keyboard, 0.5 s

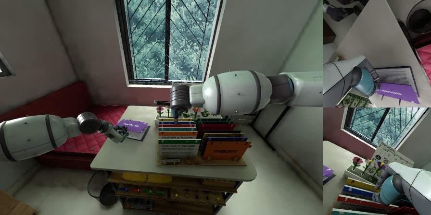R 91 397 507, 3 99 10, 28 -10 95, 2, tips 21 42 153, 24 75 155, 9 54 93. L -238 502 529, 28 36 89, -47 -76 45, 0, tips 21 -51 152, 29 -64 154, 9 -55 79. Base. Head 0 32. Camera 572, 0 53 85, 100 0 0

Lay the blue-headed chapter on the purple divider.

R> f15 w1 x2 thumb 0 3 0 index 0 -2 0 L> f9 thumb -3 5 2 index 0 -3 2
